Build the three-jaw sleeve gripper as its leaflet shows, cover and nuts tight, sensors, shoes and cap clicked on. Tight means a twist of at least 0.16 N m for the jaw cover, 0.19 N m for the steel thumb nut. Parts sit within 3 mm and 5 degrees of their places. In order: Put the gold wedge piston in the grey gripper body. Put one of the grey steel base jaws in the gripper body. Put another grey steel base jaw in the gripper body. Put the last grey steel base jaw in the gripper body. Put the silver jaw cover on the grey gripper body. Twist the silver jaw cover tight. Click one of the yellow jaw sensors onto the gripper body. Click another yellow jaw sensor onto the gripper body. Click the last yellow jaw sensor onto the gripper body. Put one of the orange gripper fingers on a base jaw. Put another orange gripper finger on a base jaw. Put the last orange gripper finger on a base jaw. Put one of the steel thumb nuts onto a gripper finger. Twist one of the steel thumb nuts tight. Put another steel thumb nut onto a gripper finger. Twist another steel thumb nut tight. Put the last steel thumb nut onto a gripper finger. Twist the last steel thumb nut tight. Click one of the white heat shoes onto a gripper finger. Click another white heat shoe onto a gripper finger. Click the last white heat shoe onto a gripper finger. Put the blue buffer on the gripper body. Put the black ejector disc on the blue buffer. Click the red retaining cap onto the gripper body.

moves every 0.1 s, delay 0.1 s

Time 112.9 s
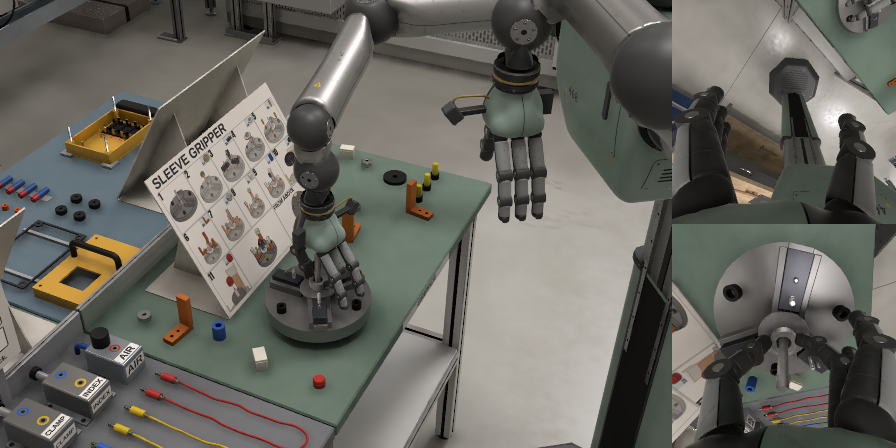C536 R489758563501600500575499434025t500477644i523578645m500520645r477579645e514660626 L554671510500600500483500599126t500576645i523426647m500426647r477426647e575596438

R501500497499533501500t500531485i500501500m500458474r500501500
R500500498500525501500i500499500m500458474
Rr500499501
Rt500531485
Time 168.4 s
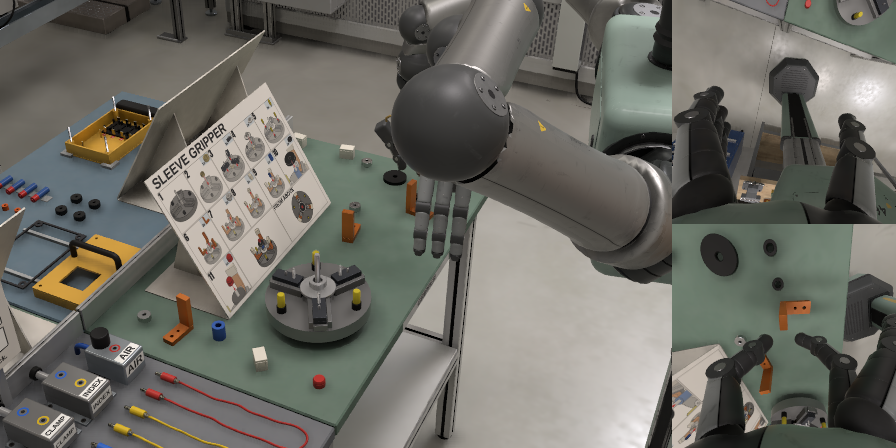C536 R536752645500600498583499444025t500478645i523602629m500520646r477603629e601645649 L533671490500600500525500597126t500576645i523426647m500426647r477426647e522596415

R501506500
hold
hold
hold
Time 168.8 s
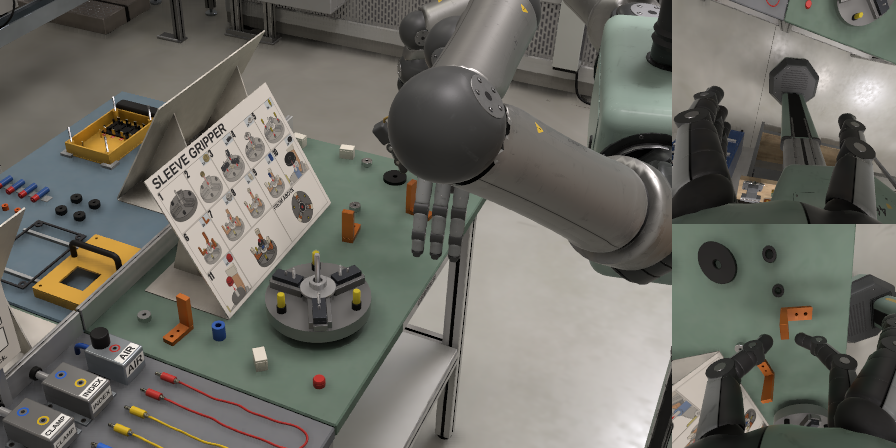C536 R537754646500600498582499443025t500478645i523602629m500520646r477603629e601646649 L532671489500600500525500597126t500576645i523426647m500426647r477426647e522596415

hold
hold
R500499498
R500499497
hold
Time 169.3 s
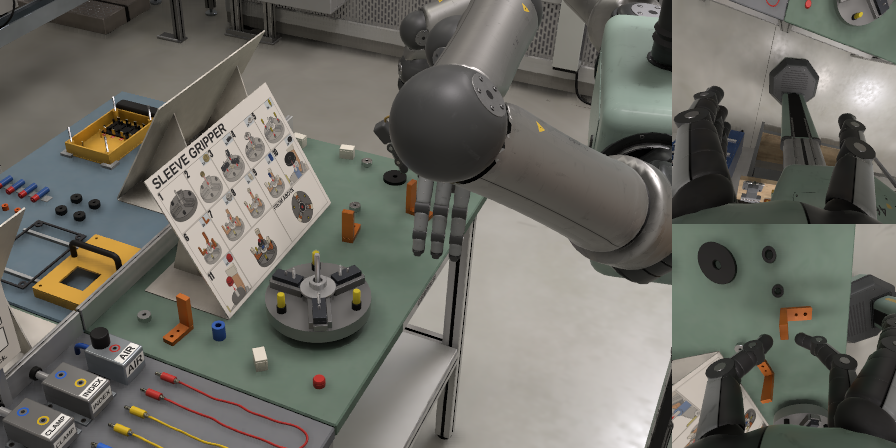C536 R537754646500600498582499443025t500478645i523602629m500520646r477603629e601646649 L532671489500600500525500597126t500576645i523426647m500426647r477426647e522596415

hold
hold
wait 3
R501505499
R501513499
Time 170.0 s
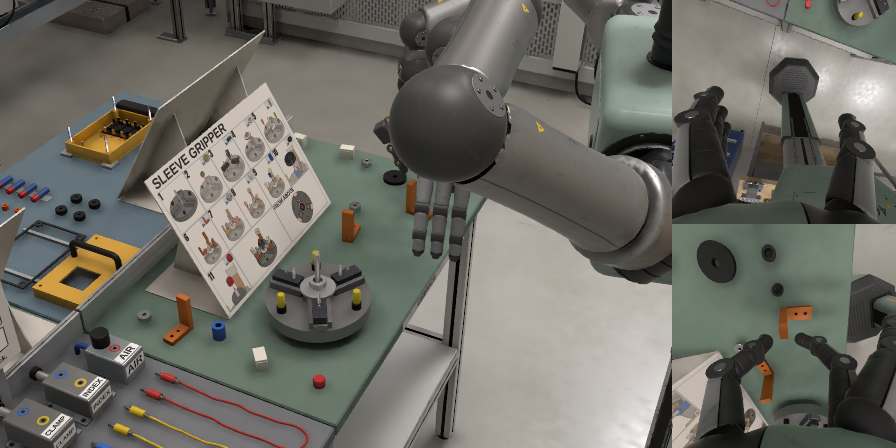C536 R537754645500600498582499443025t500478645i523602629m500520646r477603629e601646649 L532671489500600500525500597126t500576645i523426647m500426647r477426647e522596415

R501516499
R500515499
R501511499
R501507499t500502500m500499500
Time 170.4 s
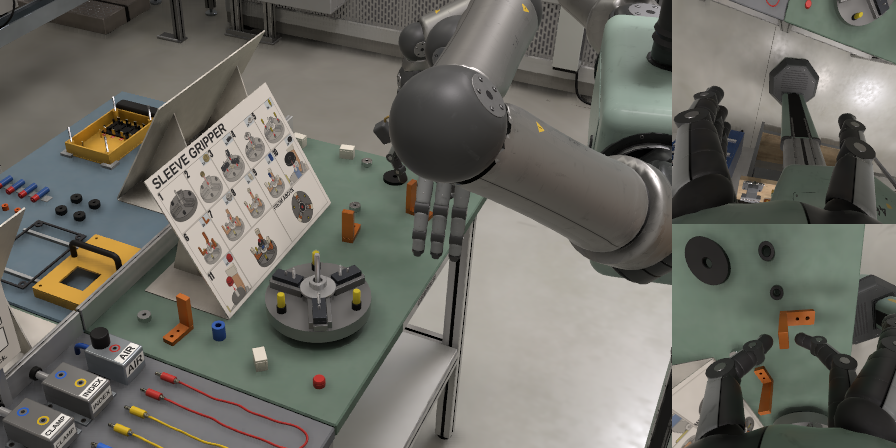C536 R537761646500600498582499443025t500478645i523602629m500520646r477603629e598648648 L532671489500600500525500597126t500576645i523426647m500426647r477426647e522596415

R501503499t500505500m500496500
R501501499500501501500
Rt500505500m500496500
R501499499501500500500t500505500m500496500
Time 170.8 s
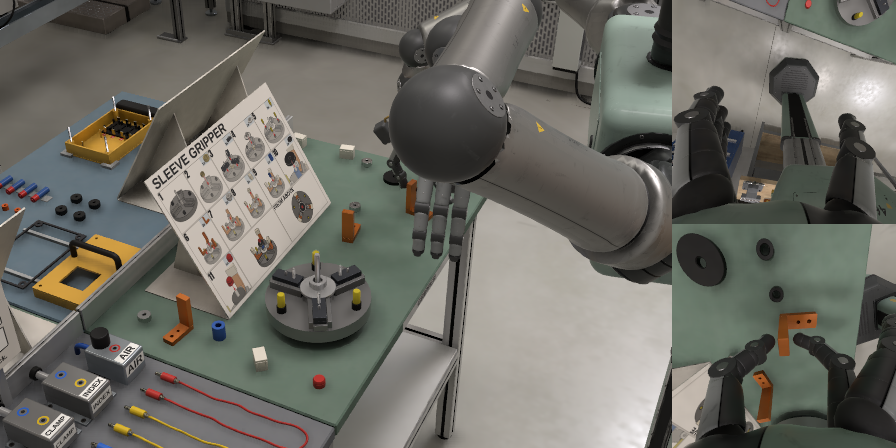C536 R537764646500600498582499442019t500481645i523602629m500518646r477603629e598649648 L532671489500600500525500597126t500576645i523426647m500426647r477426647e522596415

Rt500505500m500496500
R500499499500499500500t500505500m500496500
Rt500502500m500496500
Rm500499500
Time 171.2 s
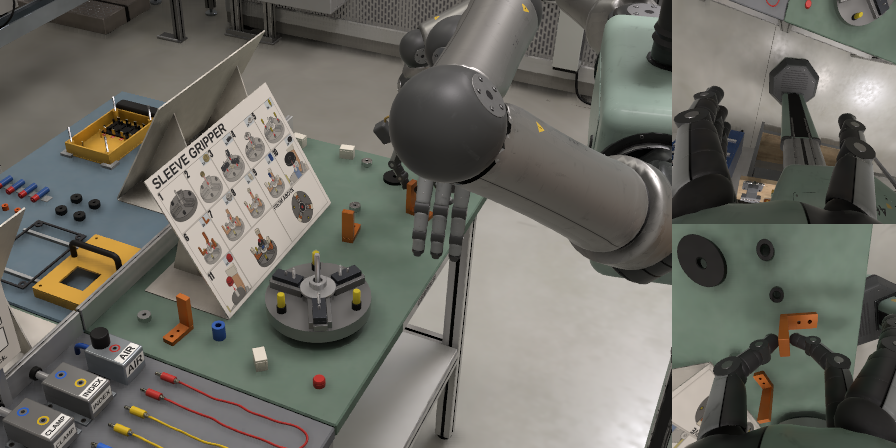C536 R537764646500600499582499443010t500486645i523602629m500514646r477603629e597649648 L532671489500600500525500597126t500576645i523426647m500426647r477426647e522596415

Rt500508497i500498502m500488495r500498502
Rt500515492i500496503m500477488r500495504
Rt500520489i500494505m500471483r500492506
Rt500519490i500494505m500472484r500494505
Ri500494505m500471484r500494505
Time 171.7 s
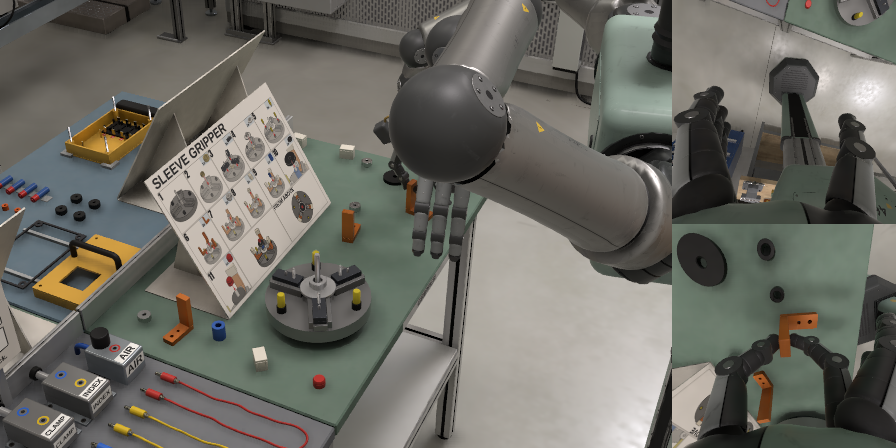C536 R537764646500600498582499443006t500488644i523598633m500512645r477597634e597649648 L532671489500600500525500597126t500576645i523426647m500426647r477426647e522596415

Ri500493505r500493505
Ri500493504
R501497499i500493504r500495503
R501494499i500493504r500495503
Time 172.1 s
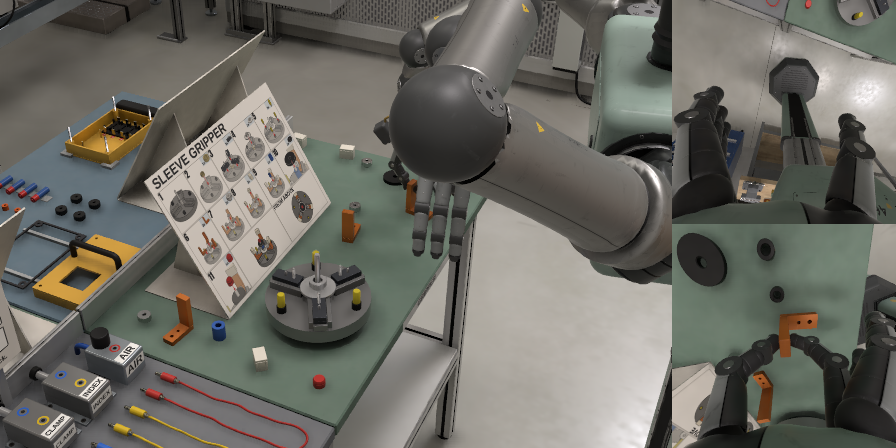C536 R537764646500600498582499443006t500488644i523589639m500512645r477589639e597649648 L532671489500600500525500597126t500576645i523426647m500426647r477426647e522596415

R499489497i500494503r500494503
R490478487i500494503
R480467475500499500500i500495503r500495502
R471465466500498500500r500495502
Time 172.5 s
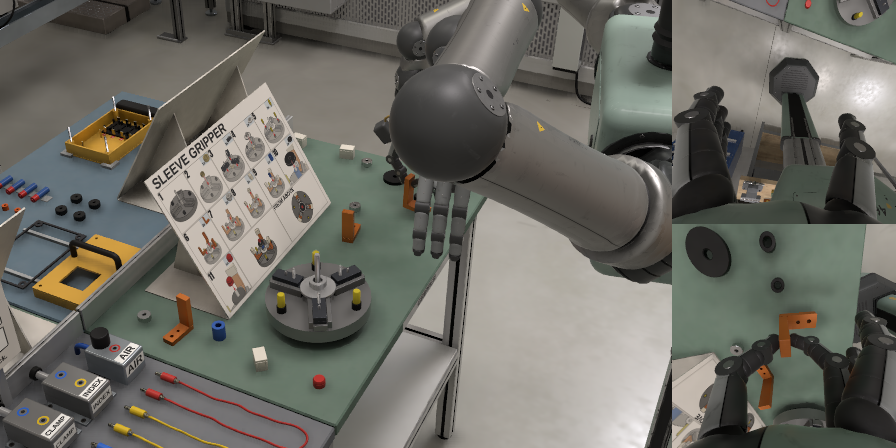C536 R534757642500600498582499443006t500488644i523582642m500512645r477583643e598648648 L532671490500600500525500597126t500576645i523426647m500426647r477426647e522596415

R467469463500498500500i500496502r500495502
R465472461500498500500
R465474460500498499500
R465476461500497499500
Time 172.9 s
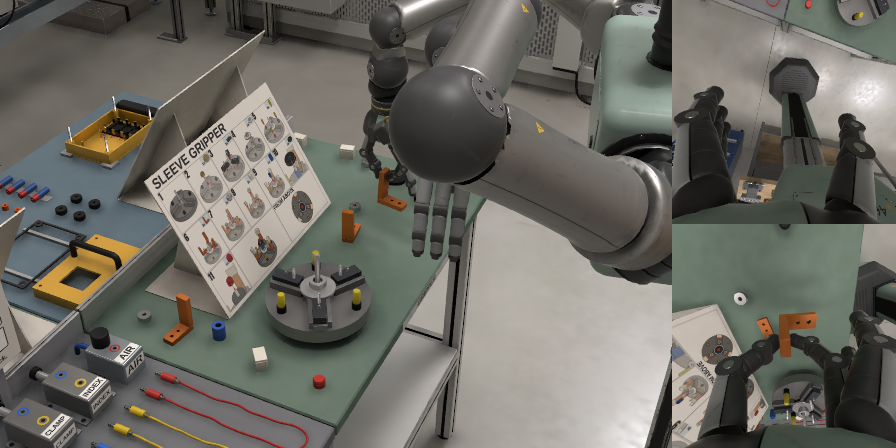C536 R519744627500600499584499446006t500488644i523578644m500512645r477578645e586644645 L532671489500600500525500597126t500576645i523426647m500426647r477426647e522596415

R464478460e458488480
R462484457500497500500e453484473
R461490456500497500500e451488468
R460492455500497500500e453495465
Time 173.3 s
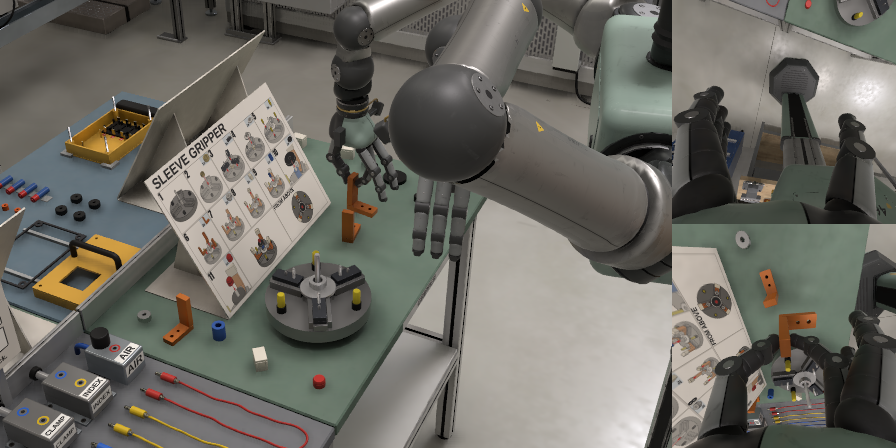C536 R503737609501600499586499450006t500488644i523578645m500512645r477578645e568638637 L532671489500600500525500597126t500576645i523426647m500426647r477426647e522596415

R460493455500497500500e455497461
R460493455500498500500
R460493456500498500500
R461495455500497501500
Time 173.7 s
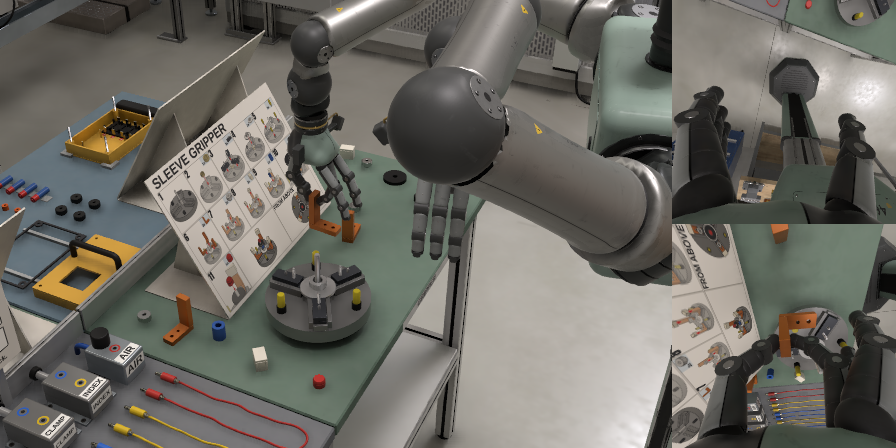C536 R485734590502600499588497453006t500488644i523578645m500512645r477578645e549636620 L532671489500600500525500597126t500576645i523426647m500426647r477426647e522596415

R463498456500497501500
R471505465500498501500
R481510477500498501500
R491510491
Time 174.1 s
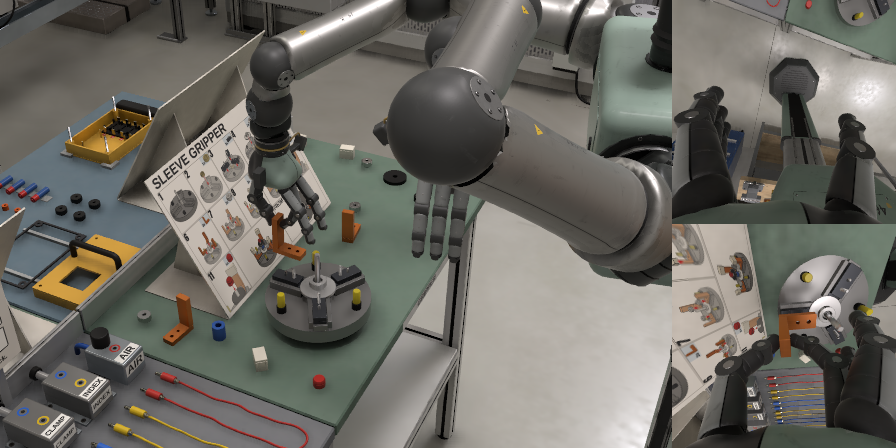C536 R470736573502600499590498456006t500488644i523578645m500512645r477578645e535639600 L532671489500600500525499597126t500576645i523426647m500426647r477426647e522596415

R498507499
R502503502
hold
R502499500
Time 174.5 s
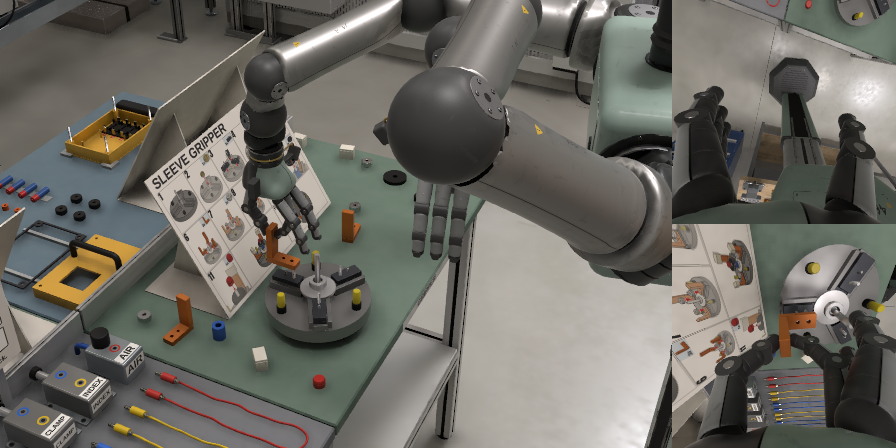C536 R468739572502600499590498457006t500488644i523578645m500512645r477578645e533641596 L532671489500600500525500597126t500576645i523426647m500426647r477426647e522596415

hold
hold
hold
R502499501
R503499502
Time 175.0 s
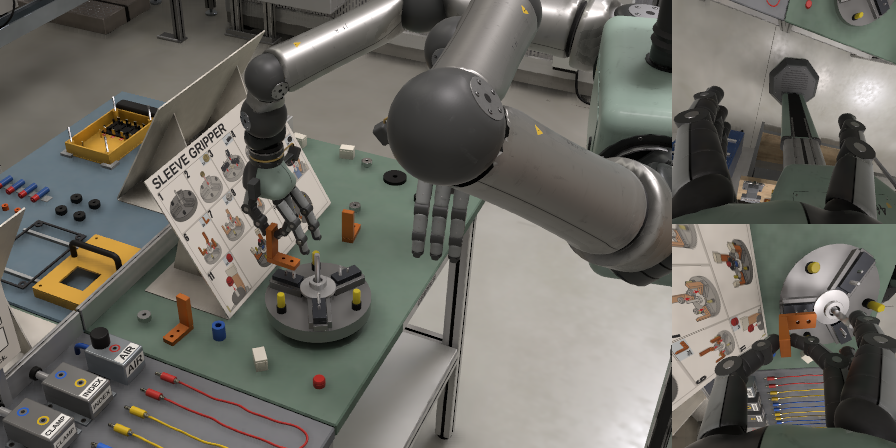C536 R468739571501600499590498457006t500488644i523578645m500512645r477578645e533641596 L532671489500600500525499597126t500576645i523426647m500426647r477426647e522596415

hold
hold
hold
hold
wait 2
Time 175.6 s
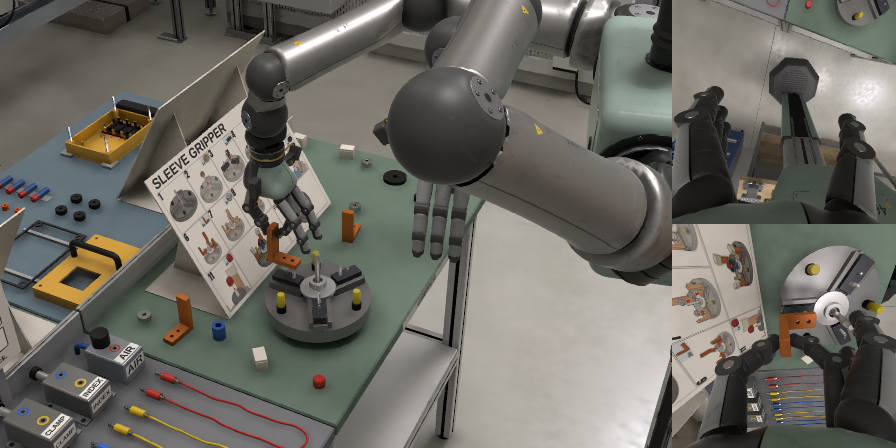C536 R469739572501600498590498457006t500488644i523578645m500512645r477578645e533641597 L532671489500600500525499597126t500576645i523426647m500426647r477426647e522596415

R501503501499501498500
R500506501499501496500
R501506501499501497500
R501504500
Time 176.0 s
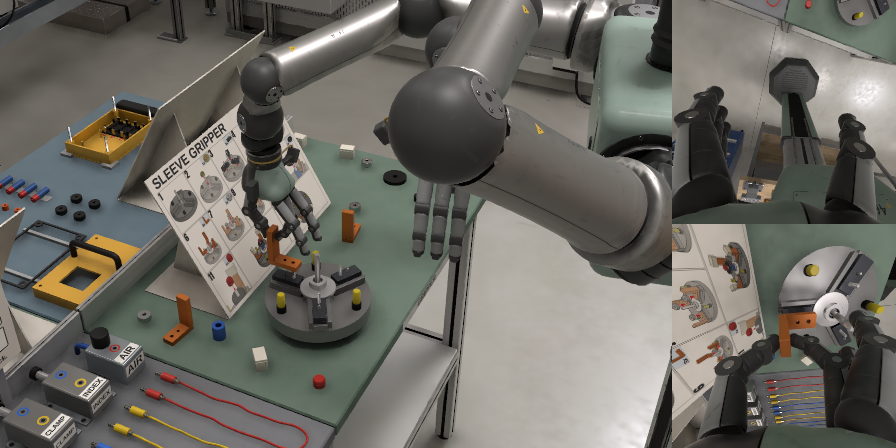C536 R468741572505600497590494456006t500488644i523578645m500512645r477578645e532643594 L532671489500600500525500597126t500576645i523426647m500426647r477426647e522596415

R502503501
R502503500
hold
hold
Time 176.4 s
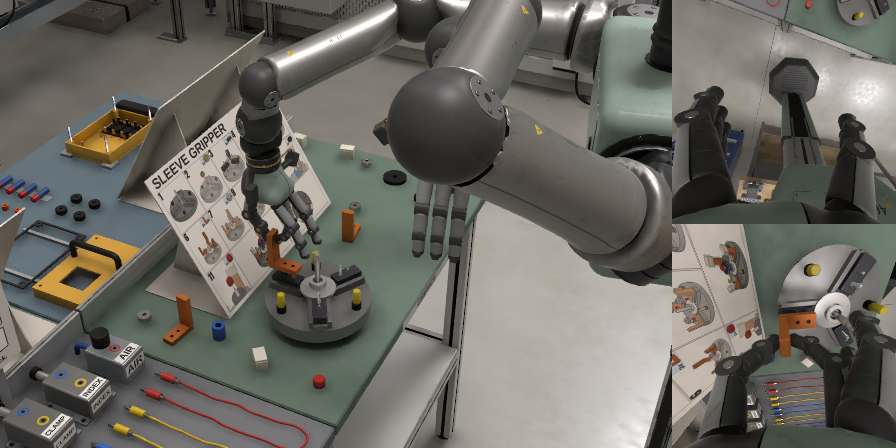C536 R468743572505600497589494455006t500488644i523578645m500512645r477578645e532644593 L532671489500600500525500597126t500576645i523426647m500426647r477426647e522596415

hold
R502502500
R502504500
R502504500
R501503500
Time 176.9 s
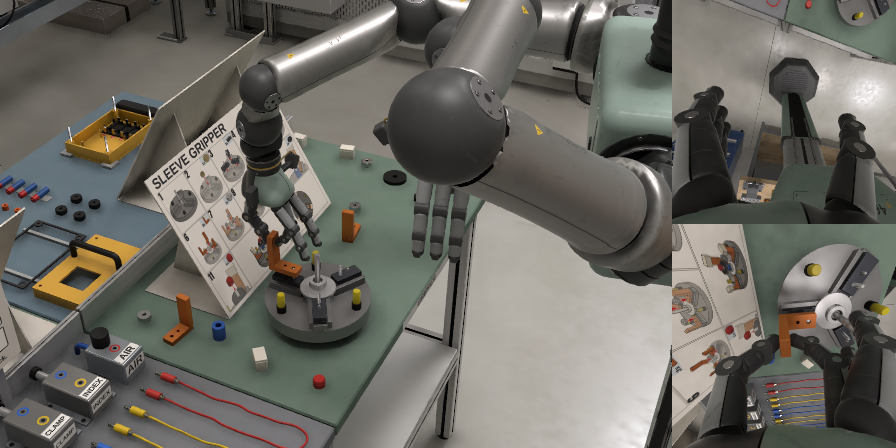C536 R468744572505600497589494455006t500488644i523578645m500512645r477578645e531645593 L532671489500600500525499597126t500576645i523426647m500426647r477426647e522596415

R502503500
R502504500
R502504501
R502503500
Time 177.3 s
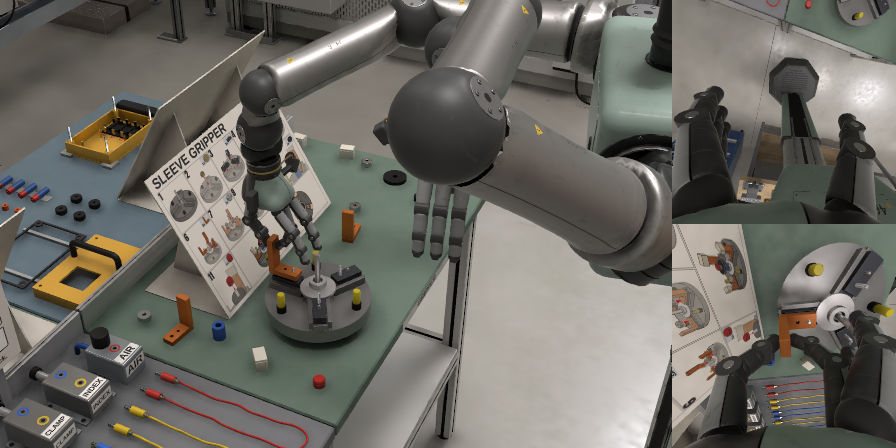C536 R468746572505600497589494455006t500488644i523578645m500512645r477578645e531646593 L532671489500600500525499597126t500576645i523426647m500426647r477426647e522596415

hold
hold
Rt500514494m500477489
R501500500500501500500t500505498m500492497
R501499500500500500500t500499500m500500501
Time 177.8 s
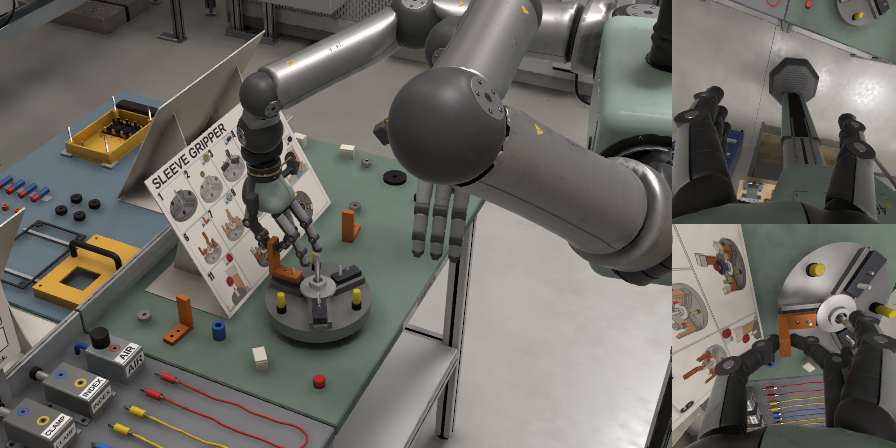C536 R468747572505600497589494455006t500488644i523578645m500512646r477578645e531647592 L532671489500600500525499597126t500576645i523426647m500426647r477426647e522596415

R502498500m500501500
Rt500499500
R502498501m500500499
Rt500497499i500502499m500502499r500502499
